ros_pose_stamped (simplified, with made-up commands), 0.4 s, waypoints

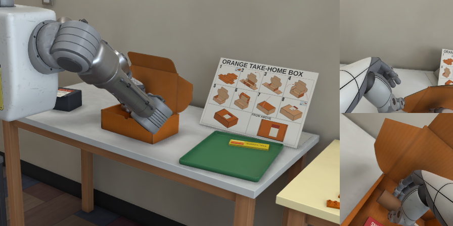R 656 48 841, 3 0 -100, 100 -1 3, 30, tips 14 25 134, 25 72 135, 6 71 135, -11 70 131. L 707 201 999, 11 -70 -71, -98 -19 3, 33, tips 15 -26 134, 25 -75 135, 7 -76 135, -11 -77 132. Base. Camera -713 -1077 1394, 78 54 -31, 57 -82 4
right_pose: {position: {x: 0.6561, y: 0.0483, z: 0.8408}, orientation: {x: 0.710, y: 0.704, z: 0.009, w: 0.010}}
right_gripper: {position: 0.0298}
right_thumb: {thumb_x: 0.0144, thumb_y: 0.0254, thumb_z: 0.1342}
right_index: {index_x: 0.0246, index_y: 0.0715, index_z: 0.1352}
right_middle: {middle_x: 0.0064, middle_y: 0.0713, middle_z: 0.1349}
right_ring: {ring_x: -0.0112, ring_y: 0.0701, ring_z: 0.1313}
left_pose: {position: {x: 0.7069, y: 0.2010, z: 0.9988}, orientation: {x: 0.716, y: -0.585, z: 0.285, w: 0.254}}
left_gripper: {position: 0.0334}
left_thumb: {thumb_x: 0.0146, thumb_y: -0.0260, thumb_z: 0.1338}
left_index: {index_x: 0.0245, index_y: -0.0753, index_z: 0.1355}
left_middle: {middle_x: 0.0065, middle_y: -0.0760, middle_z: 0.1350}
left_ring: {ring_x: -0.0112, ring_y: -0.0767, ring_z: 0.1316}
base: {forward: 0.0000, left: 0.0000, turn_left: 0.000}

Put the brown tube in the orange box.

right_pose: {position: {x: 0.6570, y: 0.0473, z: 0.7892}, orientation: {x: 0.709, y: 0.704, z: 0.021, w: 0.023}}
right_gripper: {position: 0.0159}
right_thumb: {thumb_x: 0.0124, thumb_y: 0.0354, thumb_z: 0.1322}
right_index: {index_x: 0.0238, index_y: 0.0667, index_z: 0.1333}
right_middle: {middle_x: 0.0063, middle_y: 0.0696, middle_z: 0.1340}
right_ring: {ring_x: -0.0112, ring_y: 0.0680, ring_z: 0.1304}
left_pose: {position: {x: 0.7071, y: 0.2008, z: 0.9987}, orientation: {x: 0.716, y: -0.586, z: 0.284, w: 0.252}}
left_gripper: {position: 0.0332}
left_thumb: {thumb_x: 0.0143, thumb_y: -0.0259, thumb_z: 0.1338}
left_index: {index_x: 0.0245, index_y: -0.0751, index_z: 0.1348}
left_middle: {middle_x: 0.0065, middle_y: -0.0754, middle_z: 0.1348}
base: {forward: -0.0001, left: 0.0000, turn_left: 0.000}
